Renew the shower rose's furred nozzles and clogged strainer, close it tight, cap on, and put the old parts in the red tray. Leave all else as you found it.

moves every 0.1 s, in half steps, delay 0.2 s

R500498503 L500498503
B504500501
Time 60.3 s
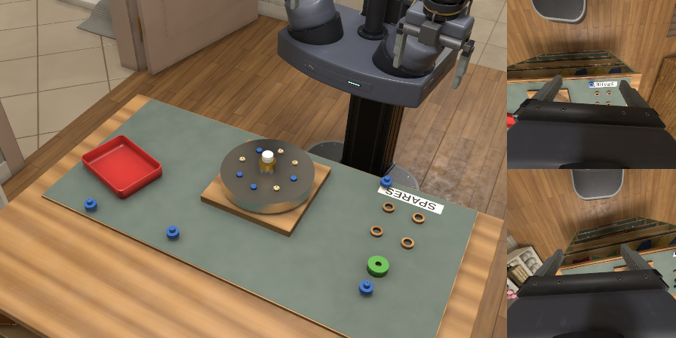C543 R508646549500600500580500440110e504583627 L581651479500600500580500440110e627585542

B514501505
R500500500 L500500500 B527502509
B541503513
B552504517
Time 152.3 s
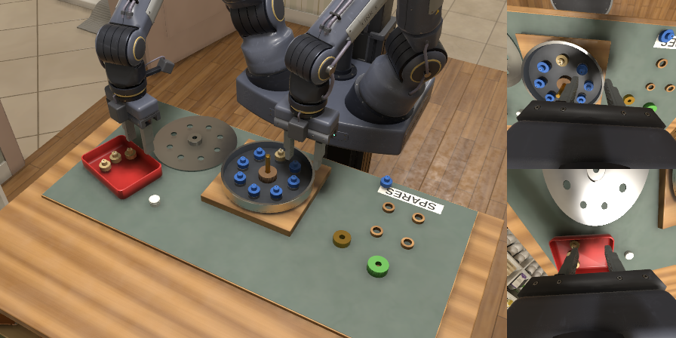C543 R446685467500600500575500434050e464594537 L526683446500600500587500451049e572585496

R601480479500490500500 L559510408
R602480478500490500500 L559510408
R603480479500490500500 L559510408499502499500
R603480479500490500500 L559510408
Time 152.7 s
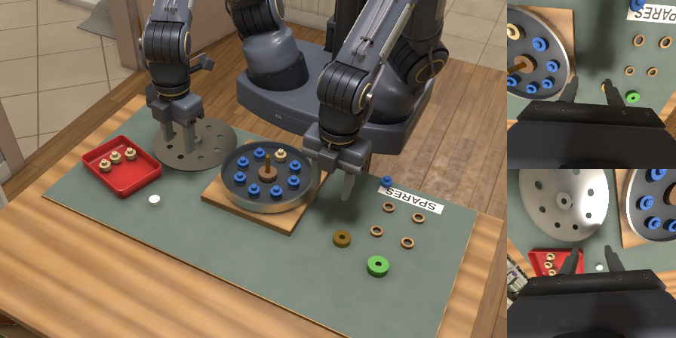C543 R465681463500600500579500439050e471592535 L536685429500600501587501450049e572588486

R603480479500490500500 L556510411
R599480481501490499500 L550514420499502501500
R596482481501490499500 L539518439
R588488484500490500500 L526518461
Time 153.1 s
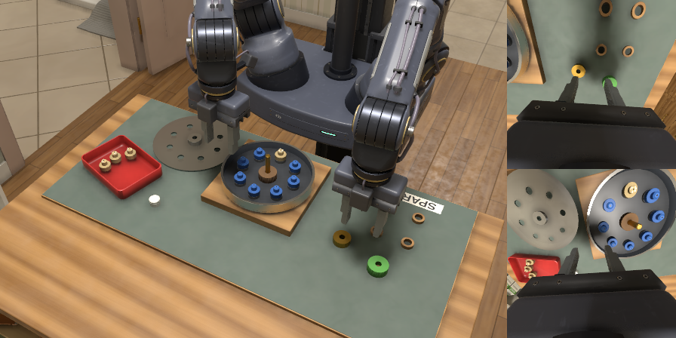C543 R486677458499600500583501444050e479591531 L548688410500600501586500449049e572595474

R565496489 L511510483
R547502493499496499500
R523502497
R508500500
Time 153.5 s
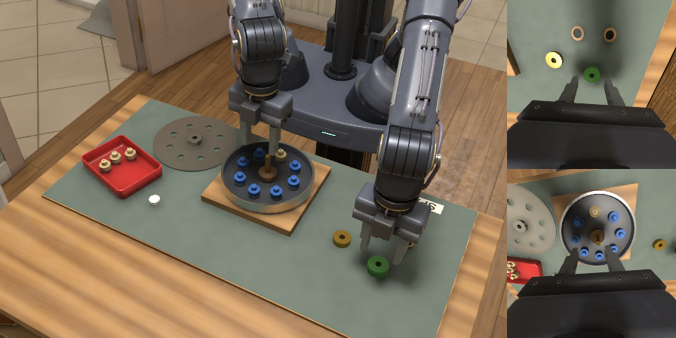C543 R503676455499600500586501449050e485593527 L553691402500600500586500449049e573598470

hold
hold
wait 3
R496500504 L497498503
hold
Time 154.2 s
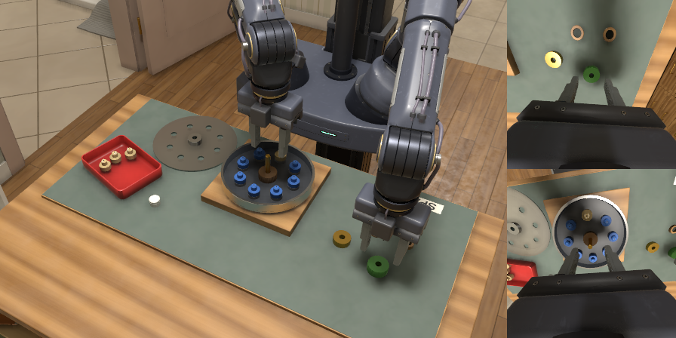C543 R505676454500600500586500450050e486593526 L553691402500600500586500449049e573598470

hold
hold
R499522504 L500512503
R497546506 L500526503
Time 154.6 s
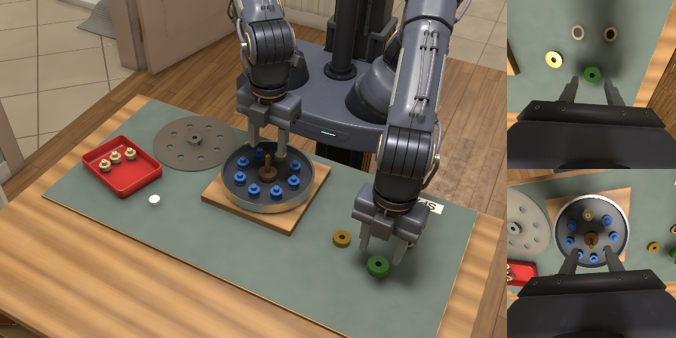C543 R504676454500600500586500450050e485593527 L552691402500600500586500449049e572598470

R497564503 L500534503
R499570504 L500534503
R499558504 L500530503
R499542504500500500460 L500524503500498500460
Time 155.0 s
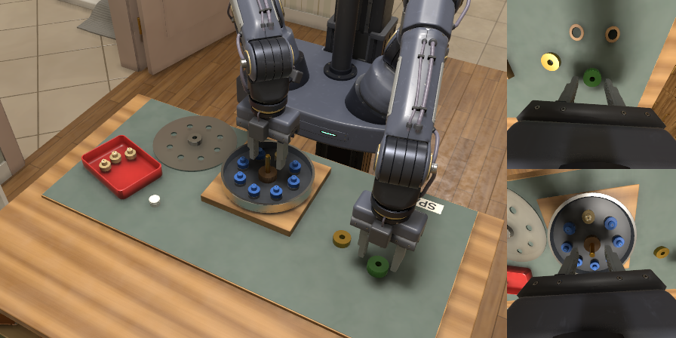C543 R504690455500600500586500450050e485595523 L552698402500600500586500449049e571600468

R499520501500498500460 L500512503500496500460
R499506501500496500460 L500504503499494499460
R500498503500496500460 L500498503499496499460
R499498504499498501490
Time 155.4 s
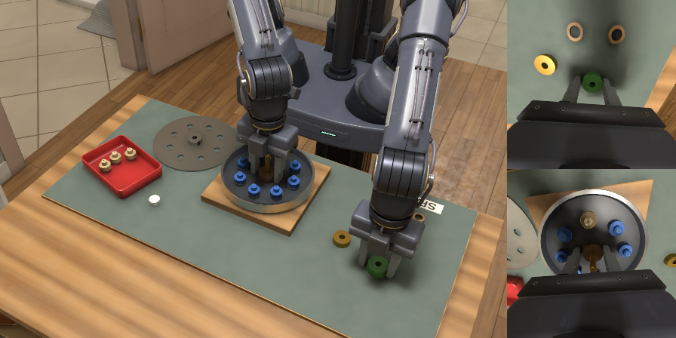C543 R504694455500600500587500451037e485597520 L553701402500600500587500451037e571601467

R499498504500500500490
R499498504500500500490
hold
hold
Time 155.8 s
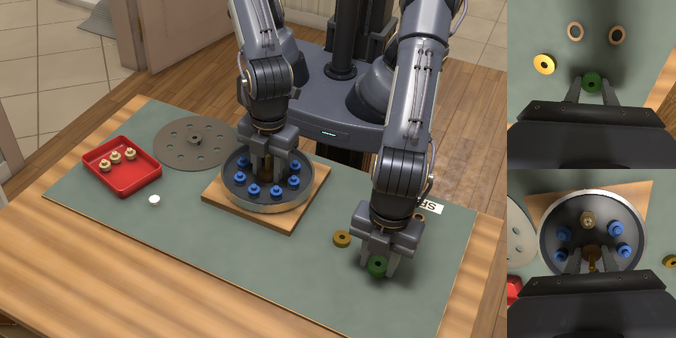C543 R504694455500600500587500452037e485597521 L553701402500600500587500451037e570601467

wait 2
R499474504 L497476503
R499450504 L493452507
R499426504 L473438527
R497418503 L453440546
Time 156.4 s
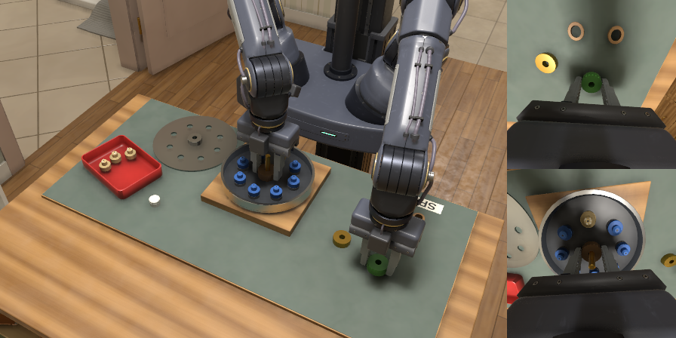C543 R504689455500600500587500452037e485595523 L552696403500600500587500451037e571600469

R487426504 L433450563
R475448505 L425460572e477474548
R448478507500506500500 L422468574
R421498508500512500500 L419470574
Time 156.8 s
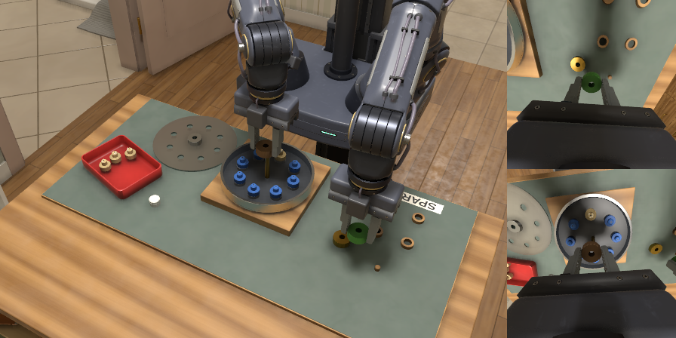C543 R501675455500600500588500452037e484592528 L540686414500600499587499451037e569593479

R402514509500514500500 L419470574
R395520511500512500500 L420470576
R390524511500512500500 L419470577
R391524509499514501500 L420472576
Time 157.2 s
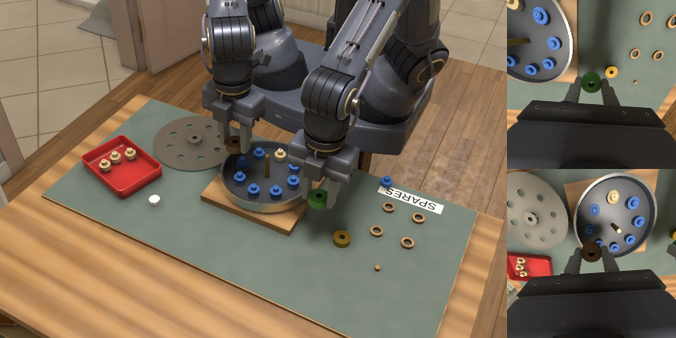C543 R483677457500600500583500444037e477592530 L523680430500600500587499451037e565589488

R394526509499514501500 L425474572
R392524511500512500500 L429474567
R392524511500512500500 L444478555
R394524509499512501500 L462486538
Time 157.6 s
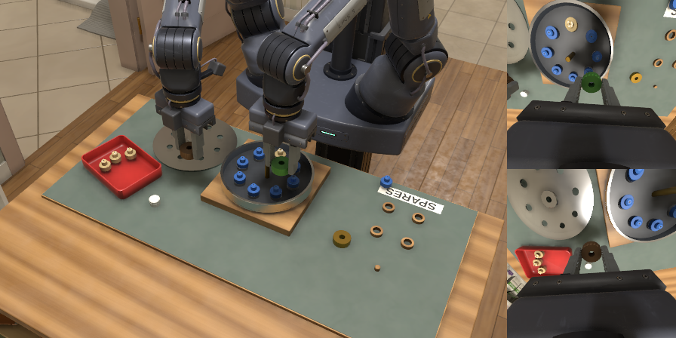C543 R460682459500600500577500437037e469595531 L507674445501600500587499451037e560588495

R400524509499512501500 L483492520
R405522509500512500500
R428516507500510500500
R449512505
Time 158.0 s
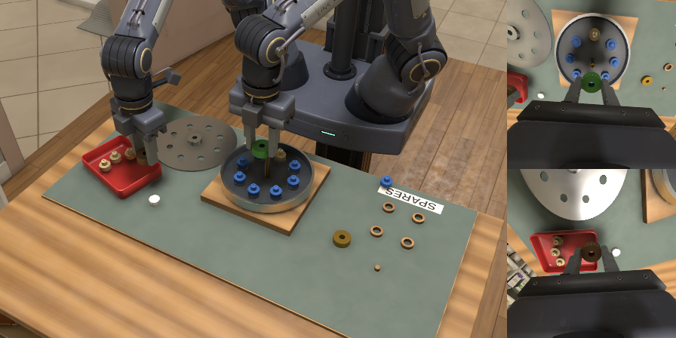C543 R438688460500600500571500430037e461600530 L501673450500600500587499451037e558588497

R475504503500502503500
hold
hold
hold
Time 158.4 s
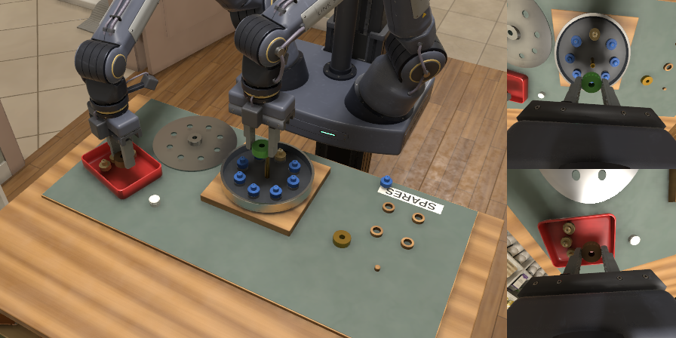C543 R430689461500600500569500428037e459602529 L501673450500600500587500451037e559588497

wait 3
R504498501 L503500500
R506498500
hold
hold
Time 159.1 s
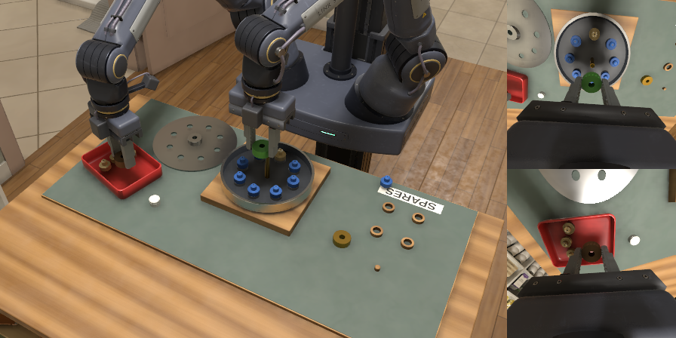C543 R431689461500600500570500428037e459602529 L501673450500600500587500451037e559588497

hold
R501518501 L511504514
R501536501 L517512526
R503540503 L515518527
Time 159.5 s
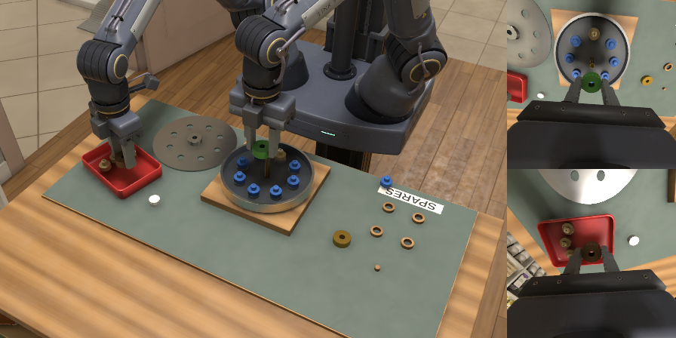C543 R431691461500600500570500428037e459602528 L502673450500600500587500451037e559588497

R501532501 L511520520e499498510
R501526501 L507520510
R501520501 L503516503
R501510501 L501514501
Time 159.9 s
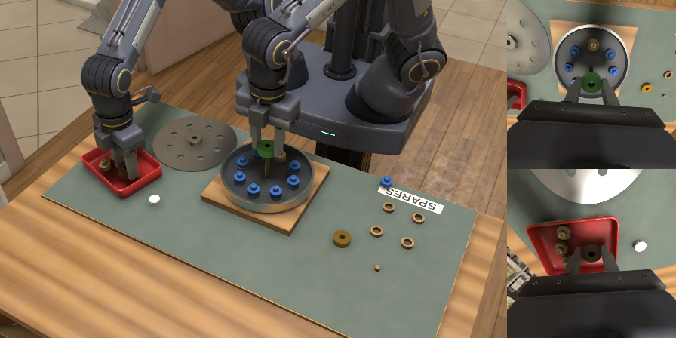C543 R431698461500600500570500428037e458605526 L504677454500600500587500451037e560587499

R501502501 L501512501
L503508503
hold
hold
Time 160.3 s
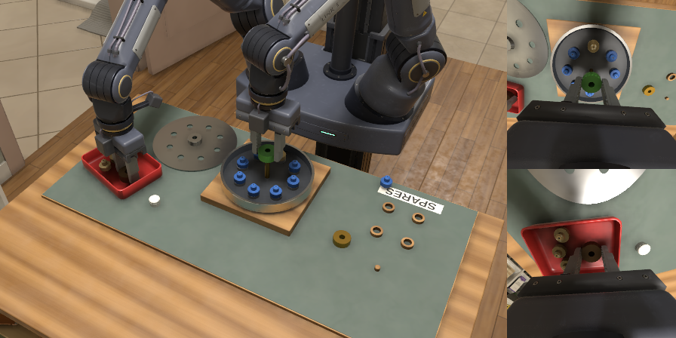C543 R431700461500600500570500428037e458605526 L504680454500600500587500451037e559587499

L503498500
L503502500
L503522500
R503498500500500500512 L503544500
L503552500
L503550500
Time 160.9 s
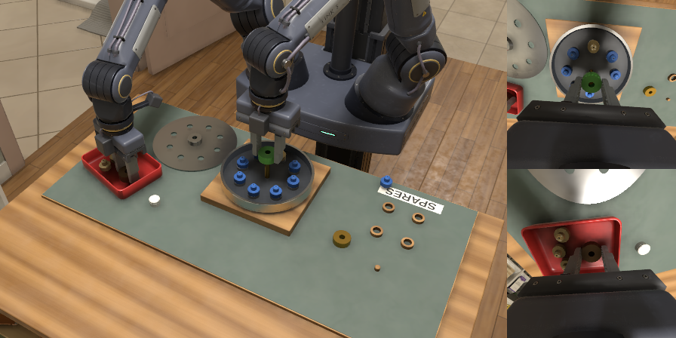C543 R431700461500600500570500428037e458605526 L504683454500600500587500451037e557588498

L503538500
L501526501500500500512
L501512501
hold
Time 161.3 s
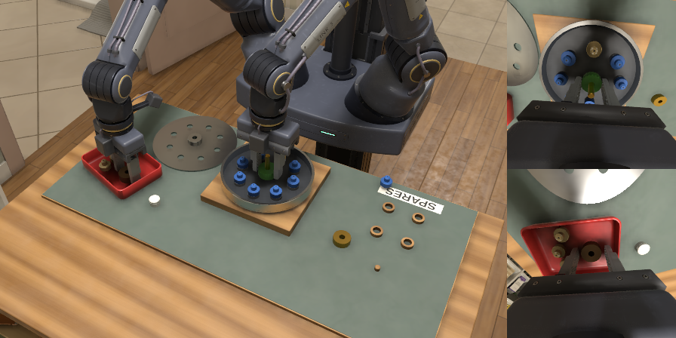C543 R431700461500600500570500428049e458605526 L504693454500600500587500451037e554590496

hold
hold
hold
R501496501
R501478501
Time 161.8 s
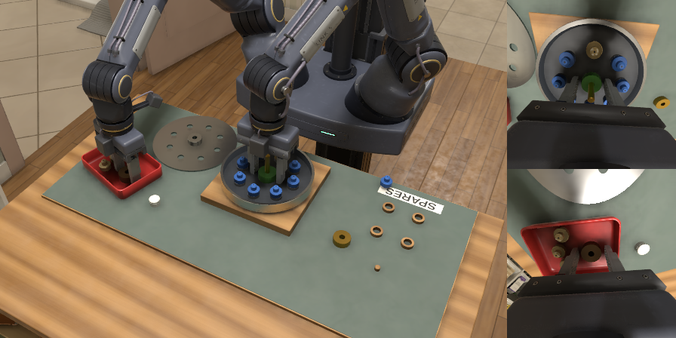C543 R431700461500600500570500428049e458605526 L504694454500600500587500451049e554591496

R504458501500500500486
R517448503
R535450504 L504496501
R565458506500496500500e520474523 L504478501
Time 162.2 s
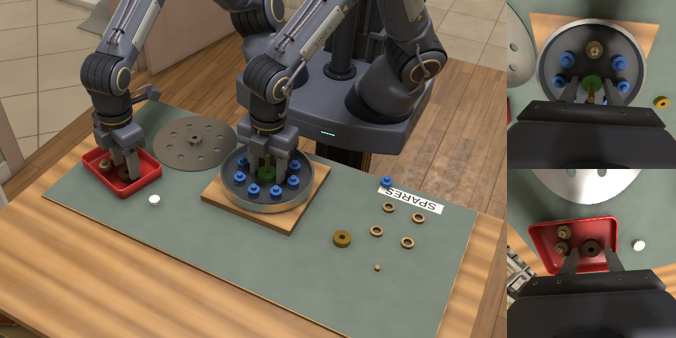C543 R432693461500600500569500428049e459603528 L504694454500600500587500451049e554591496

R589468508500490500500e525472523 L501456501
R603472511500488500500 L500432500
R606474511500488500500 L504422501
R605478509500490500500 L516434502
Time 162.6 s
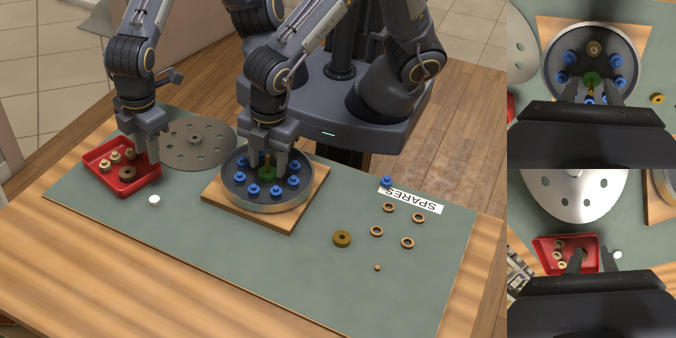C543 R449686462500600500573500432035e465596533 L504686454500600500587500451049e557588498

R605480509501490499500 L533454502500500500486
R606480511501490499500 L562480500
R606480511500490500500 L586502502
R609478511500490500500 L603516502500502500500
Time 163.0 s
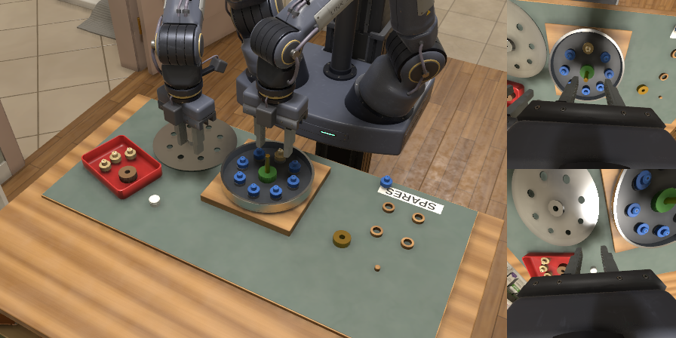C543 R470682464500600500578500438035e472592536 L511676454500600500587500451046e566585500

R606478511500490500500 L606524502
R605480509500490500500 L606526502
R605484509499488499500 L606526505
R598496511500490497500 L607524504500502500500e565494512
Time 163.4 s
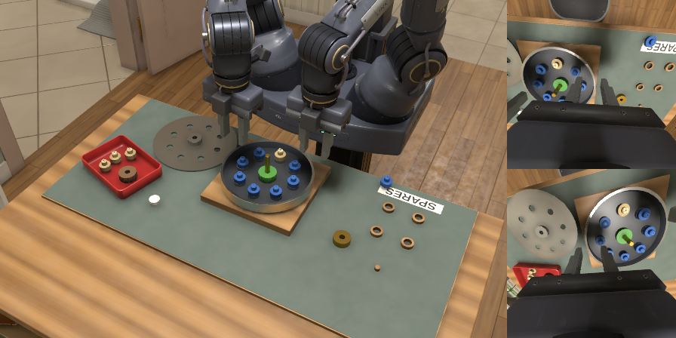C543 R493677465499600500583500444035e479589537 L532680454500600500587500451035e582582501

R586510510501490499500 L607524504e564498513
R558524507 L599524503
R530532504 L590524503
R508522503 L569520502499502499500
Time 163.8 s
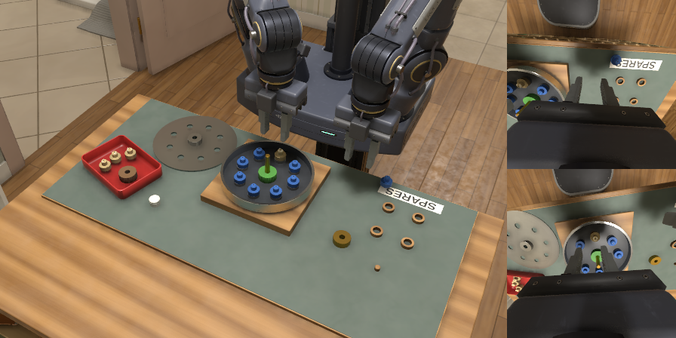C543 R511680467500600500586500449035e485589534 L557687455499600500586501450035e596581503

L547516502
L524508504
hold
L500498503
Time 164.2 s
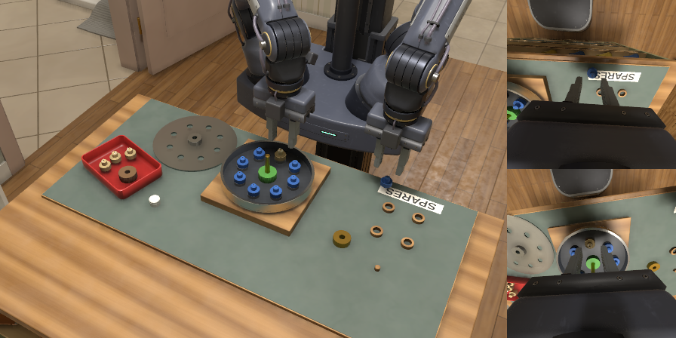C543 R512682467500600500586500449035e486589532 L566690455500600500586500449035e603582504

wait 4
R497498503 L497498503
hold
hold
R500500503
